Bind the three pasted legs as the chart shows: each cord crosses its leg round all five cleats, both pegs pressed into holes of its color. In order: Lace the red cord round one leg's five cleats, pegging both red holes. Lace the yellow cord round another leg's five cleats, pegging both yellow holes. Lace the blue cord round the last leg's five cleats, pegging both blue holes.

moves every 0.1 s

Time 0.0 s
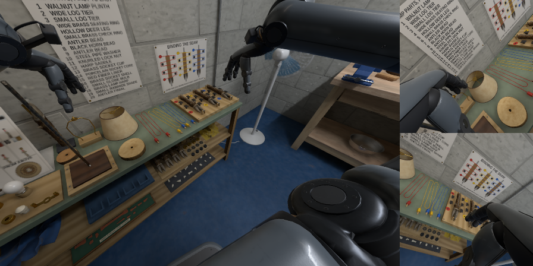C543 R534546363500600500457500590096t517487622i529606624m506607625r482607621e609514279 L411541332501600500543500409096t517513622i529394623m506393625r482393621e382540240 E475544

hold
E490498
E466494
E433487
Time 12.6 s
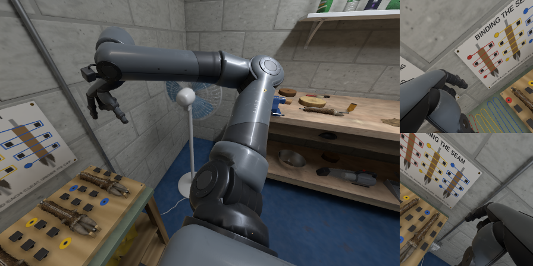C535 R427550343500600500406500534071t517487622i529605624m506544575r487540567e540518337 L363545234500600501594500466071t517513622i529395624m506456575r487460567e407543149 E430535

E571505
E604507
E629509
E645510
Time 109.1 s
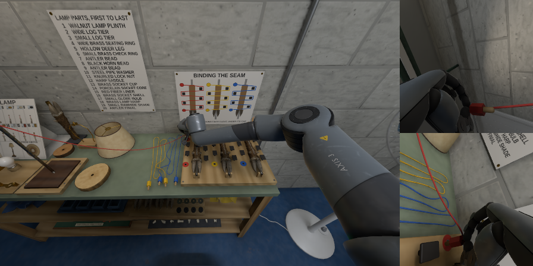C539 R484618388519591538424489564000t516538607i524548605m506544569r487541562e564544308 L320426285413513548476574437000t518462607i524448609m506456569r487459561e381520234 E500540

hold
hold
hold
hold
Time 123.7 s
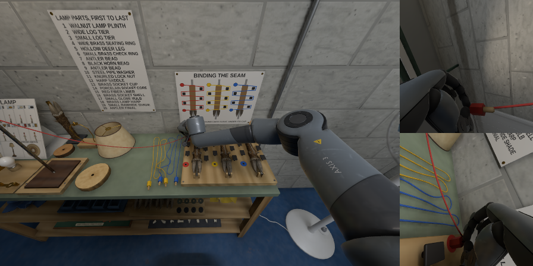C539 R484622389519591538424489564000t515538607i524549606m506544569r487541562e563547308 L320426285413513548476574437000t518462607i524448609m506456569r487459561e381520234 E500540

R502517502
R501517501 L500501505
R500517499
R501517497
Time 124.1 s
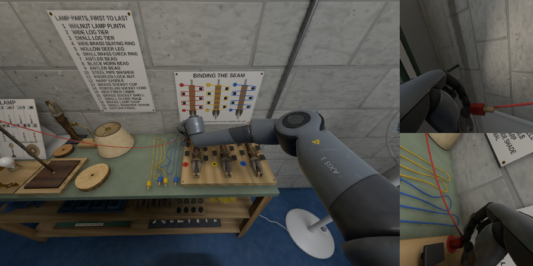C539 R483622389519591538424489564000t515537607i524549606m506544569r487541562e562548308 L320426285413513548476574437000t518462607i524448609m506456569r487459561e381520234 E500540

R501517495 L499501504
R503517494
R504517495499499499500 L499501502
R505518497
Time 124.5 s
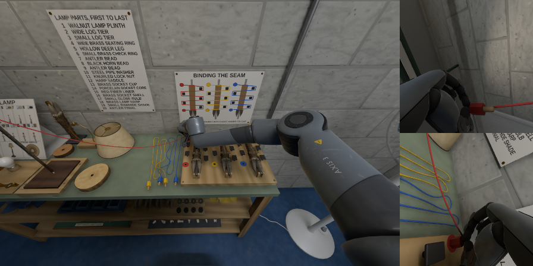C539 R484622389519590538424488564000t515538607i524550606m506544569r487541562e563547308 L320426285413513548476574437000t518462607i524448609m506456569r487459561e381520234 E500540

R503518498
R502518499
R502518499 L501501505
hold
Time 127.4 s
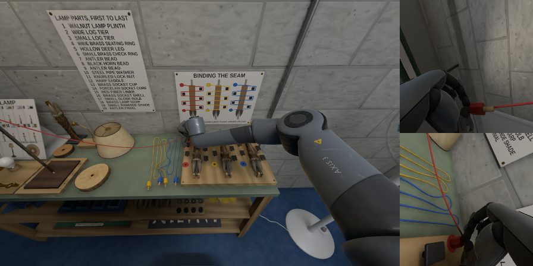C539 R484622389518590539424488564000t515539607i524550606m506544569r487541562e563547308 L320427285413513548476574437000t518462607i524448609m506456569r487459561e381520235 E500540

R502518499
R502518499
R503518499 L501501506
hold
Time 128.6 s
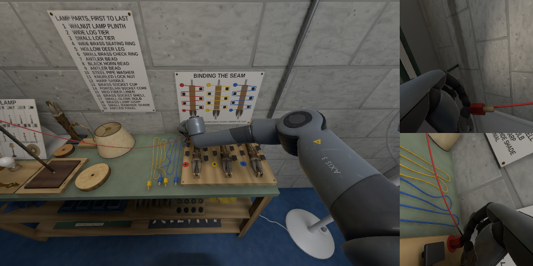C539 R484622389518590538424488564000t515538607i524549606m506544569r487541562e562547308 L320426285413513548476574437000t518462607i524448609m506456569r487459561e381520235 E500540

hold
hold
hold
hold
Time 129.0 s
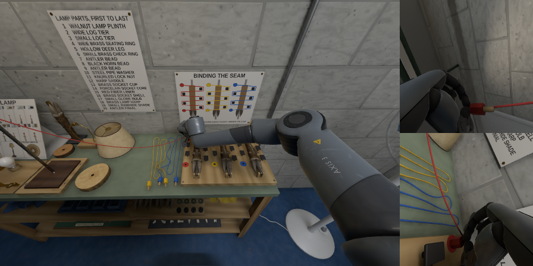C539 R484622389518590538424488564000t515538607i524549606m506544569r487541562e562547308 L320426285413513548476574437000t518462607i524448609m506456569r487459561e381520235 E500540

hold
hold
hold
L500501504
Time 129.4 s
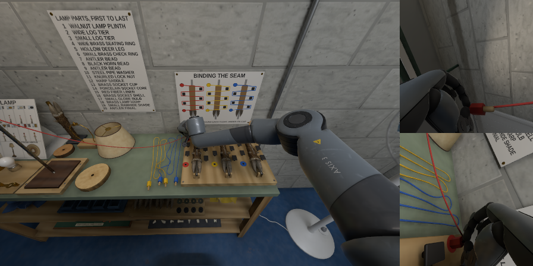C539 R484622389518590538424488564000t515538607i524549606m506544569r487541562e562547308 L320426285413513548476574437000t518462607i524448609m506456569r487459561e381520235 E500540

R503518499
L500501504
hold
hold
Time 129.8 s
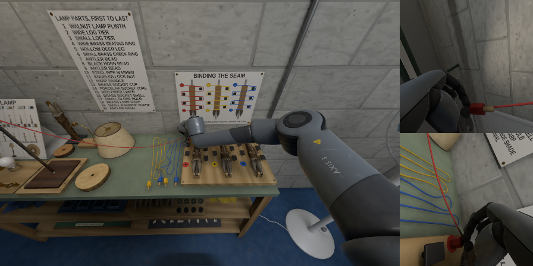C539 R484622389518590538424488564000t515538607i524549606m506544569r487541562e562547308 L320427285413513548476574437000t518462607i524448609m506456569r487459561e381520235 E500540

hold
hold
R501508499t502502500i500500502
R500501500t502497501i500506503m500500502r500500502
R500499500t502490502i501514503m500500504r500499504
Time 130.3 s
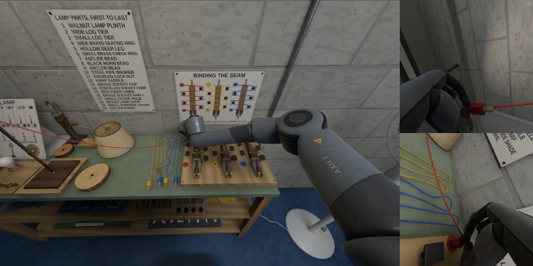C539 R484622389519591538424489564000t515538608i524549607m506544569r487541562e562546308 L320427285413513548476574437000t518462607i524448609m506456569r487459561e381520234 E500540

Rt502488501i502517502m500500505r500499505
Rt501488501i501515501m500500504
R500500500t501491501i501507500
R500496501499501501500t500496499i500502500 L500500500
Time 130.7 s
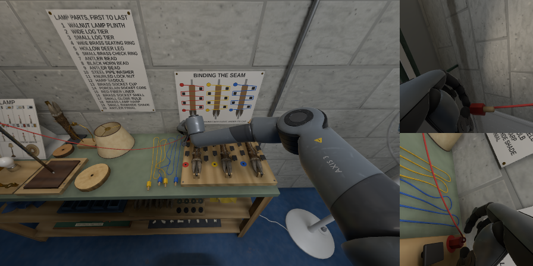C540 R484621388519591537424490564014t517525609i526568609m506544575r487540567e562546308 L320427285413513548476574437000t518462607i524448609m506456569r487459561e381520234 E500540

R500490501497502502500t500500499
R500483499496502503500t500502499 L498498495501499500500
R497477496494503504500e499480499 L495497489502498500500
R489477490492504505500e494479499 L492496482502497501500
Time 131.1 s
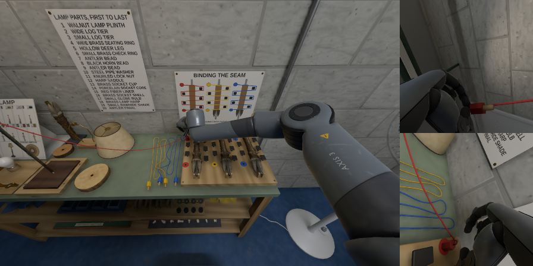C540 R483615388517594531426491567014t518525608i526567609m506544575r487540567e562540307 L319426283413512547477574437000t518462607i524448609m506456569r487459561e381520234 E500540

R480478484491505506500 L490495478503496500500
R474481479491505506500 L488494476503496500500
R472483478491505506500 L489494475503495500500
R471484477490505506500 L490494475504495500500
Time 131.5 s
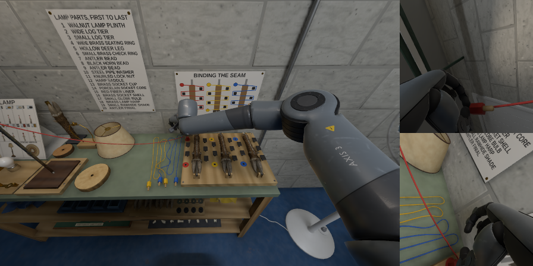C540 R473606379510598517432494573014t518525608i526567609m506544575r487540567e559535307 L314424273410510542480577439000t518462607i524448609m506456569r487459561e381519231 E500540

R472484478490505507500e487492499 L491495477504496500500
R472487478490505507500e487494499 L492496482503497500500
R474491479491505506500e488497499 L494497487502497500500
R483503486494503504500 L497498492
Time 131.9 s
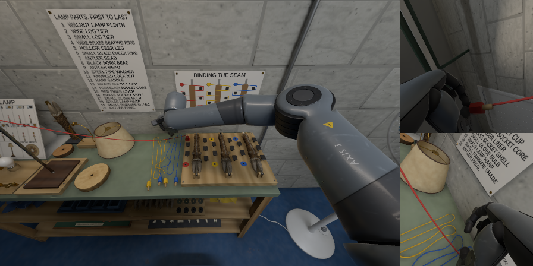C540 R460600369501600502439499579014t518525608i526567609m506544575r487540567e553532306 L310422264408509538483580442000t518462607i524448609m506456569r487459561e382517229 E500540

R493515494
R498521499
R500520500
R500516501
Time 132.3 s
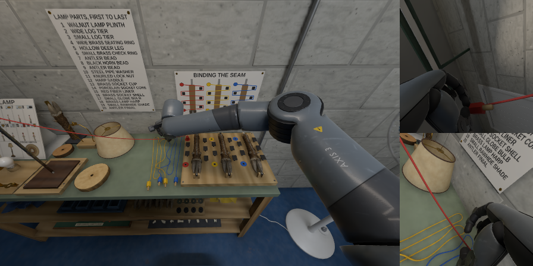C540 R458608367500600500439500579014t518525608i526567609m506544575r487540567e552536307 L310422264408509538484580442000t518462607i524448609m506456569r487459561e382517228 E500540

R500511500
R500506500 L500500499
hold
hold
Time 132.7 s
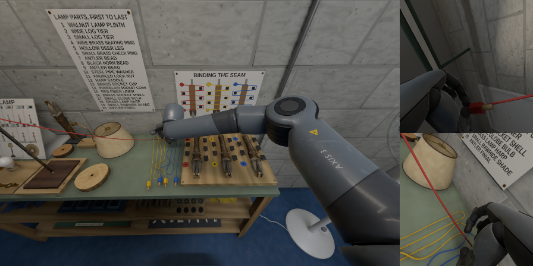C540 R458611367500600500439500579014t518525608i526567609m506544575r487540567e551538307 L310422264408509538484580442000t518462607i524448609m506456569r487459561e382517228 E500540

hold
hold
hold
hold
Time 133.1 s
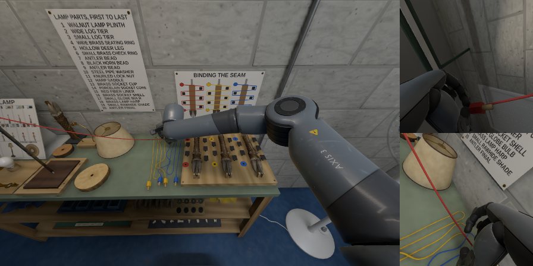C540 R458611367500600500439500579014t518525608i526567609m506544575r487540567e551538307 L310422264408509538484580442000t518462607i524448609m506456569r487459561e382517228 E500540

hold
hold
hold
hold
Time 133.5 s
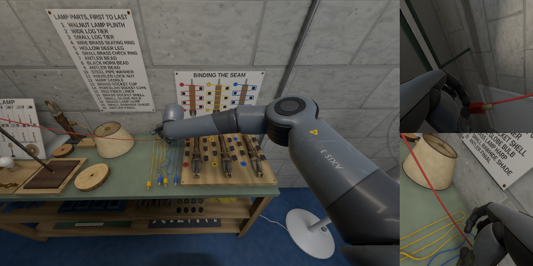C540 R458611367500600500439500579014t518525608i526567609m506544575r487540567e551538307 L310422264408509538484580442000t518462607i524448609m506456569r487459561e382517228 E500540

hold
hold
hold
hold
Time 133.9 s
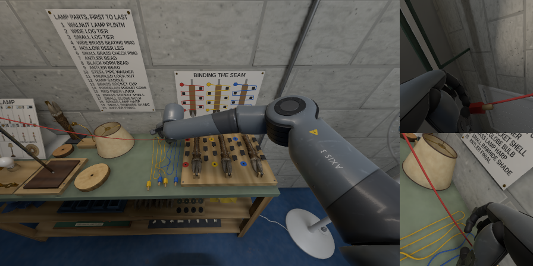C540 R458611367500600500439500579014t518525608i526567609m506544575r487540567e551538307 L310422264408509538484580442000t518462607i524448609m506456569r487459561e382517228 E500540

hold
hold
hold
hold
R500506500
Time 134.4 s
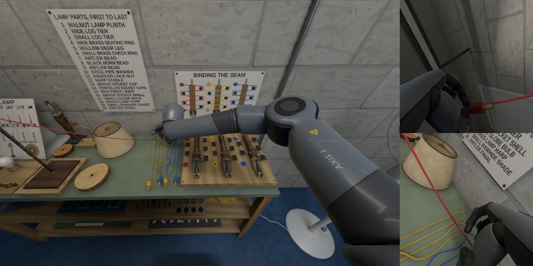C540 R458611368500600500439500579014t518525608i526567609m506544575r487540567e551538307 L310422264408509538484580442000t518462607i524448609m506456569r487459561e382517228 E500540

R500510500
R500508500
R500502500
hold
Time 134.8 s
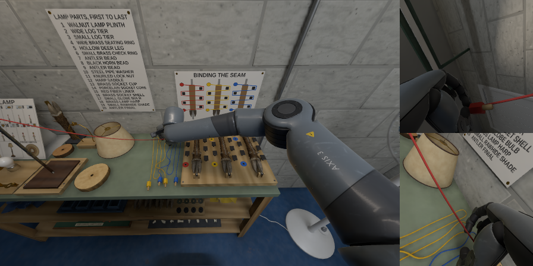C540 R458614367500600500439500579014t518525608i526567609m506544575r487540567e551540307 L310422264408509538484580442000t518462607i524448609m506456569r487459561e382517228 E500540

hold
hold
hold
Rt500502500i500497500 Lt500497499i500502499
Rt500504500i500495500 Lt501495498i500504497m500500499r500499499
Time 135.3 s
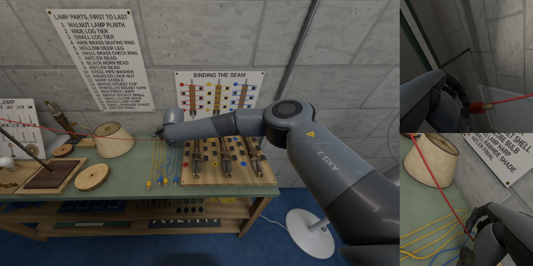C540 R458614367500600500439500579013t518526608i526567609m506544575r487540567e551540307 L310422264408509538484580442000t518462607i524448609m506456569r487459561e382517228 E500540

Lt501494498i500505497m500500497r500499498
Rt500503500i500495500 Lr500499497
Rt500502500i500495500 Lm500500497
Rt500502500i500495500 Lm500500497r500499498
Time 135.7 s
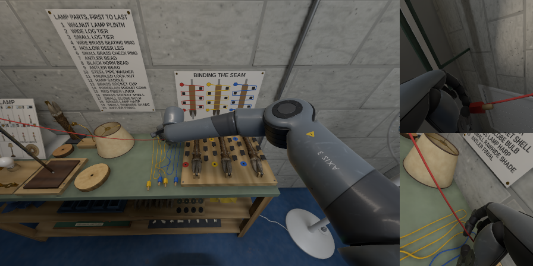C540 R458614367500600500439500579005t518530608i525560609m506544575r487540567e551540307 L310422264408509538484580442000t518461607i524448609m506456565r487458558e382517228 E500540

Rt500502500i500495500 Lm500499498
Rt500503500i500495500
Rt500503500i500495500 Lr500500499
Rt500504500i500495500
